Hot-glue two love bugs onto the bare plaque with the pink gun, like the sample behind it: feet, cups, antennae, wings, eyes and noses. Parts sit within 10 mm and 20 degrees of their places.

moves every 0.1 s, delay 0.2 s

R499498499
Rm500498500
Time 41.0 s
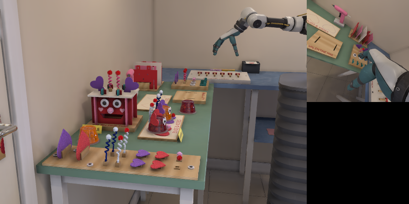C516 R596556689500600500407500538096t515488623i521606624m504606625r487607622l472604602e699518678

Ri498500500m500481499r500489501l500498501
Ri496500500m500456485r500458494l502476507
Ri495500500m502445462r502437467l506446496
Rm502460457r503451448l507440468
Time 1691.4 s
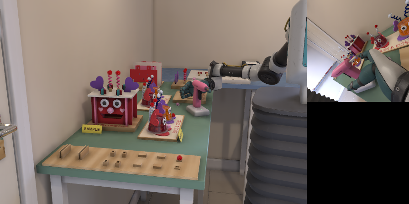C516 R548587607494507400400497506096t515488623i521604625m504606625r487607621l472603603e627562598

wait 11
R500501486500501500500t500508502i500496501m500495500r500495500l500496502
R500504472500503500500t500510502i500488501m500488500r500488500l500491504
R499505461500503500500t500509501i500490500m500488500r500488500l500496502
R499503460500503500500t500505500m500495500r500495500l500497501
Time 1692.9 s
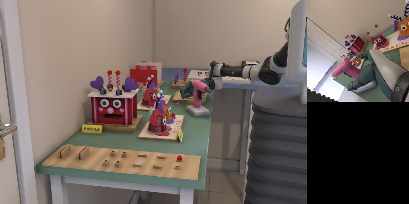C516 R548587606493507400400497506096t515489623i521602625m504605625r488606622l472602604e628563598

R498502463t500503500m500497500r500497500
R497501468t500503500r500498500
R497500475t500512501i500495501m500495500
R498500483t500503500i500498500m500499500
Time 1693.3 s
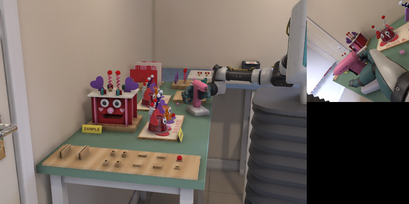C516 R547589590490507401401497510079t515499625i521592625m504594625r488594622l473591608e641567593

R499499491t500498500i500501500l499502499
R500499496l499503499
hold
Rl499505498
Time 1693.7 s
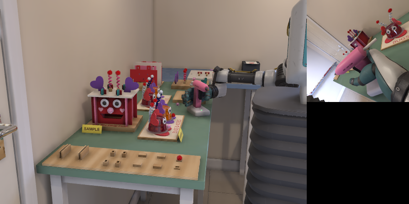C516 R546590585490507401401497510074t515503625i521591626m504592625r488593621l473590609e642568592

Rl499503499
hold
hold
hold
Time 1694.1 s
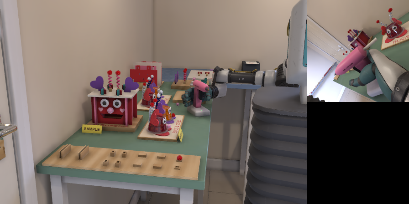C516 R546590585490507401401497510076t515501625i521592626m504592625r488593621l472593608e642568592

R499499500
hold
hold
hold
Rt501506500i500494500m500493500r500493500l500496501
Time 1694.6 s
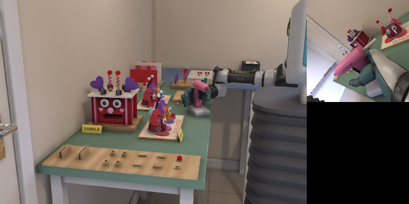C516 R546590585490507401401497510076t515501625i521592626m504592625r488593621l472594607e642568592

Ri500482500m500486500r499484500l496494502
Ri503492502m498492503r496489502l497483504
Ri502492502m498492503r498483498l498483503
Ri501492501m499491502r500483497l500483502
Ri499490500m500488500r502483496l503484500
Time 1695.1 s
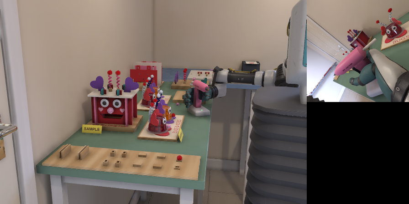C516 R546590585490507401401497510060t516507625i523580627m503582627r485580623l469581611e642568592

Ri499489500m501488500r502484494l504485499
Ri499489500m501487499r502485493l505485498
Ri499489499m501487498r502486492l505486496
Ri499488498m501489497r502487491l506486495
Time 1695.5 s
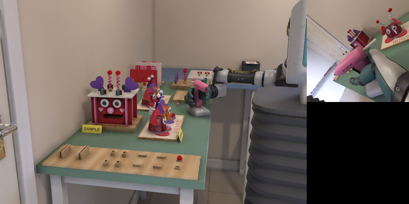C516 R546590585490507401401497510046t516507625i522568628m503568628r487557616l472561611e642568592

Rr502488490l506487494
Rr502489490l506488493
Rr502490489l505488492
Rt501510500i500496498m500493495r501495492l502499498
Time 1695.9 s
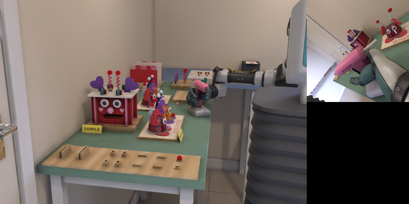C516 R546590585490507401401497510033t516507625i521555626m504555626r490540604l478543605e642568592

Rt502513499i500495497m501487492r501492488l502498497
Rt502520498i500495497m501488492r501493488l504494493
Rt502518498i500495497m500492493r501493487
Rt500511500i500495497m500496495r500496489l504494492
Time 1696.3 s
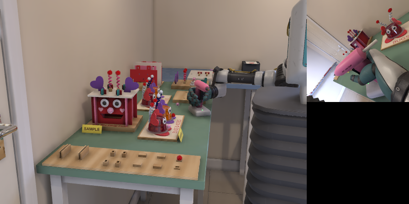C516 R546590585490507401401497510015t517517624i521550623m505545619r491530591l480536599e642568592

Rt499504501i499496497m500497495r500498491l504494492
Rt497497501i499496496m500498495r500498491l504494492
Rt496489501m500498495r500498490l504496492
Rt495482500i500497496m500499495r500499490
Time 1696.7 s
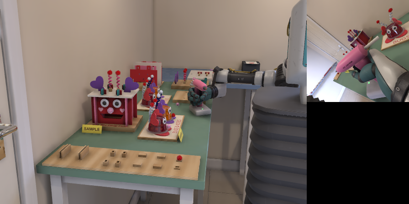C516 R546590585490507401401497510000t518527625i520544619m505539612r492525579l483528591e642568592

Rt496480499i500497496m500499495r499500492
hold
Rt502513498i500496495m500499497l503499497
Rt502516499i500497495l504499496
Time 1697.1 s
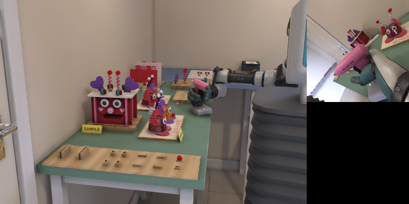C516 R546590585490507401401497510016t513508625i520540614m505537605r492523574l483525585e642568592

Rt501512500i500497495l504499496
R500493498t500504501i500497496l504499496
R500482498i500498495l504499495
R499474499502500500500t501500501i500498495
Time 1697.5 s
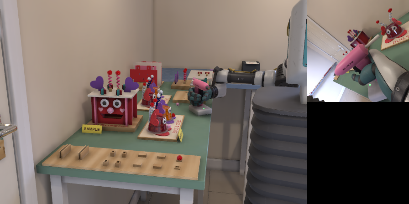C516 R546590585490507401401497510001t514520624i520536608m505536603r492523573l483525584e642568592

R496474503506501502500
R492482508511504506500
R486489516518508511500
R481493522524511515500t493502498
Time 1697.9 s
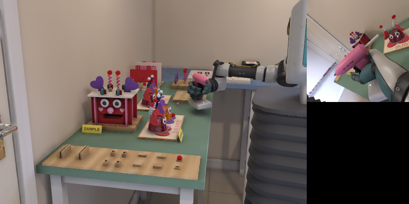C516 R545582586489511401401495511000t515519625i520533603m505536603r492523573l483525583e644564595

R478494527529512517500t490504496
R478494528531513518500t489505495
R478495528531513519500
R477496527531514519500
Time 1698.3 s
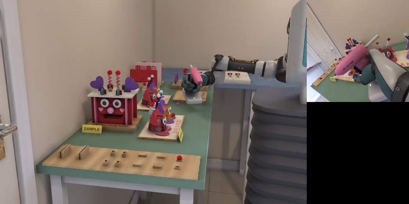C516 R537581595471537411406471518000t508522623i520533602m505536603r491523573l483525583e644561598

R476497527531514519500t498501500
R476497526532515519500
R477497525532514519500
R477497525532514519500
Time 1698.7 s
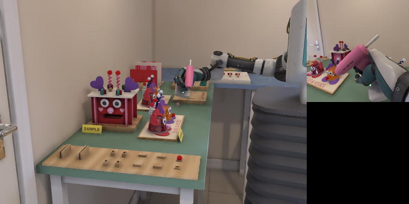C516 R527581607446557438421441516000t503524620i520533602m505536603r491523573l483525583e643560599

R476499526531514519500
R476500526531513519500
R477501525530513518500t493501501
R480500522526511515500t490505499
